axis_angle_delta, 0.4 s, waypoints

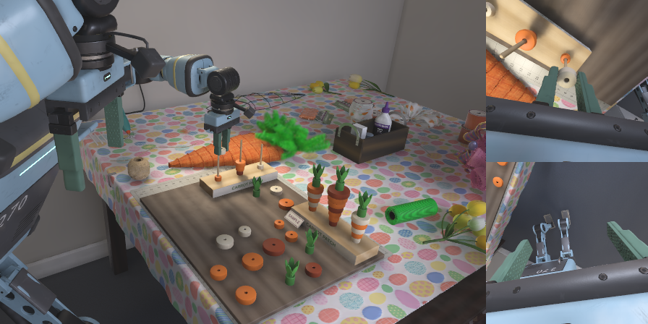R 378 -210 454, 0 0 -100, 0 -100 0, 110. L 432 462 158, 0 0 -100, -48 -88 0, 26. Base. Camera 610 -663 704, -9 88 -46, 99 12 5

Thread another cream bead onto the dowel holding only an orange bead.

right position: 0.0 0.0 0.0
left position: -0.8 0.4 -0.9; rotation: -0.54 -0.83 -0.12 0.2; gripper: 1.7
